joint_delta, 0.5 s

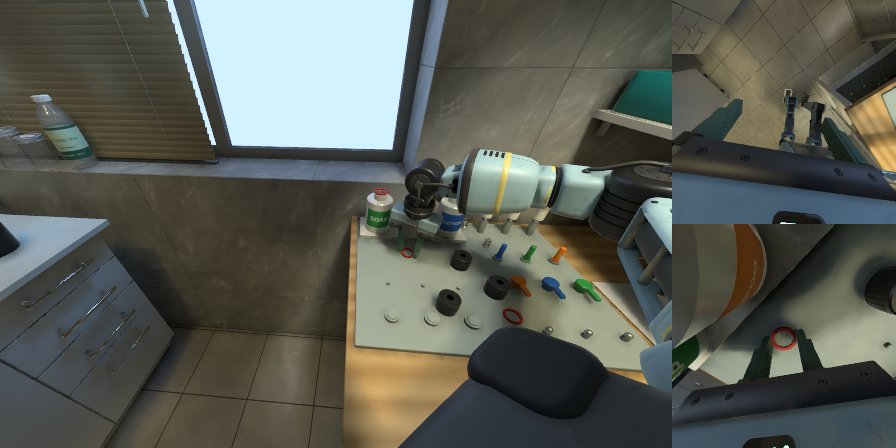R joints 131 71 -109 96 -88 80 -88, 496 -461 25, -1 0 -100, -93 -38 0, 33. L joints 15 136 53 113 141 -94 53, 362 236 351, 0 0 -100, 0 -100 0, 110. Torso joints 340. Base. Head -33 36. Camera 209 -47 456, 68 -44 -59, -54 -84 0

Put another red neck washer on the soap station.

R596495512479541601482496 L502501499498501499499500 T499 B500500500
